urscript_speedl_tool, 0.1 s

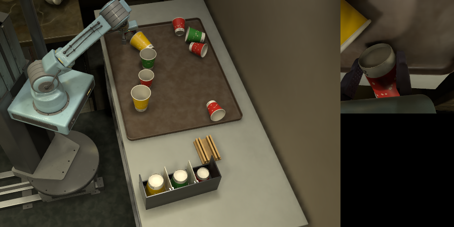R -168 1472 1536, 6 98 21, -94 13 -33, 53. Base. Camera 2335, 4 82 58, 100 -5 0

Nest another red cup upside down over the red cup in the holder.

speedl(in_tool([0.022, -0.044, -0.268, -0.02, 0.20, -0.03]), a=5)
rq_move(69)
set_base([0.000, 0.000, 0.00])
